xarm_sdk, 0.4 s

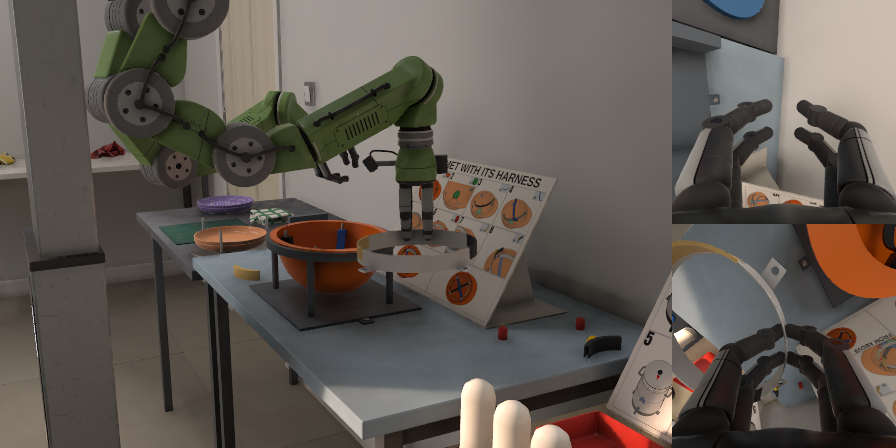R 444 -262 1007, 3 -1 -100, 55 84 1, 0, tips 19 -5 146, 18 7 146, -18 7 145, -18 -5 146. L 586 326 1035, 74 19 -64, 65 5 76, 26, tips 18 21 147, 18 -21 146, -18 -21 146, -18 21 147. Base. Camera -187 -1293 1293, 41 89 -22, 91 -42 -2
right.set_servo_cartesian([443.7, -261.7, 1007.4, 179.3, 1.7, 146.6])
right.set_gripper_position(0)
right.move_thumb(18.5, -4.9, 145.7)
right.move_index(18.4, 6.9, 145.9)
right.move_middle(-18.4, 6.9, 145.2)
right.move_ring(-18.4, -4.9, 145.5)
left.set_servo_cartesian([586.3, 325.9, 1034.7, 130.2, -4.9, 100.1])
left.set_gripper_position(178)
left.move_thumb(18.4, 21.3, 146.5)
left.move_index(18.4, -21.0, 146.3)
left.move_middle(-18.4, -20.7, 146.4)
left.move_ring(-18.4, 21.1, 146.8)
base.move(0.0, 0.0, 0.0)

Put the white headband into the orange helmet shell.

right.set_servo_cartesian([465.0, -173.5, 1021.7, 180.4, 2.3, 187.6])
right.move_thumb(18.7, 20.8, 129.0)
right.move_index(18.4, -29.8, 120.0)
right.move_middle(-18.4, -27.6, 120.6)
right.move_ring(-18.4, 29.9, 120.7)
left.set_servo_cartesian([586.4, 325.9, 1034.7, 130.2, -4.9, 100.1])
left.set_gripper_position(176)
left.move_index(18.4, -21.7, 146.6)
left.move_ring(-18.4, 21.0, 146.8)
base.move(0.1, -0.1, 0.0)
